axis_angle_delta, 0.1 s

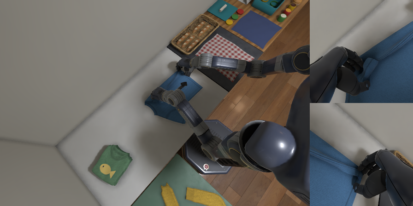R 526 -88 30, 0 0 -100, 100 0 0, 32, tips 15 23 124, 21 70 125, 4 70 125, -13 71 122, -28 72 110. L 501 146 33, 0 0 -100, -100 0 0, 36, tips 15 -21 124, 21 -72 125, 4 -73 125, -12 -73 122, -28 -74 110. Base. Camera 247 420 930, 27 -23 -94, -72 -69 -4

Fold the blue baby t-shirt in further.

right position: 0.0 0.0 -0.1; rotation: -0.02 1.00 0.00 1.6; gripper: 3.2; thumb: 0.0 0.0 0.0; index: 0.0 0.0 0.0; middle: 0.0 0.0 0.0; ring: 0.0 0.0 0.0; little: 0.0 0.0 0.0
left position: 0.0 -0.1 -0.1; rotation: -0.02 1.00 0.00 1.6; gripper: 3.8; thumb: 0.0 0.1 0.0; index: 0.0 -0.1 0.0; middle: 0.0 0.0 0.0; ring: 0.0 -0.1 0.0; little: 0.0 -0.2 0.0
base: 0.0 0.0 0.0
